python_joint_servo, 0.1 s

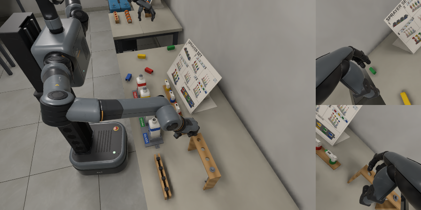R joints 84 94 -97 98 108 -35 -6, 610 -422 977, -1 0 -100, 94 35 -1, 24, tips 18 18 108, 26 74 109, 6 44 75, -13 41 66. L joints 70 128 -74 125 101 -44 18, 472 471 1082, 0 0 -100, -100 0 0, 68, tips 17 -4 124, 27 -89 125, 6 -89 125, -13 -41 66. Torso joints 645. Base. Camera 450 -871 1720, 5 64 -76, 100 -8 0
right.servo_j([1.474, 1.648, -1.698, 1.717, 1.878, -0.617, -0.097])
right.gripper.move(0.024)
right.move_thumb(0.018, 0.018, 0.108)
right.move_index(0.026, 0.074, 0.109)
right.move_middle(0.006, 0.044, 0.075)
right.move_ring(-0.013, 0.041, 0.066)
left.servo_j([1.221, 2.241, -1.292, 2.190, 1.756, -0.764, 0.308])
left.gripper.move(0.068)
left.move_thumb(0.017, -0.004, 0.124)
left.move_index(0.027, -0.089, 0.125)
left.move_middle(0.006, -0.089, 0.125)
left.move_ring(-0.013, -0.041, 0.066)
torso.move(0.645)
base.move(0.000, 0.000, 0.000)

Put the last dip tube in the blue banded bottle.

right.servo_j([1.518, 1.582, -1.782, 1.581, 1.829, -0.595, 0.041])
right.move_thumb(0.018, 0.018, 0.107)
right.move_index(0.027, 0.075, 0.109)
right.move_middle(0.006, 0.044, 0.074)
left.servo_j([1.222, 2.241, -1.291, 2.189, 1.758, -0.767, 0.307])
left.move_index(0.028, -0.089, 0.125)
